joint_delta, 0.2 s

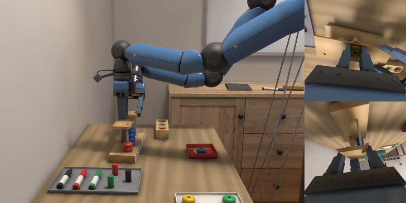R joints 5 26 78 45 -95 -75, 621 -109 885, 16 69 -71, -97 22 0, 58. L joints -24 51 48 0 -99 -168, 651 -36 900, 0 0 -100, -20 -98 0, 27. Torso joints 648. Base. Camera 684 1135 1213, -11 -97 -22, -99 12 0

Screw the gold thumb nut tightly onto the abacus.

R500501499500499500488 L501498503499501502515
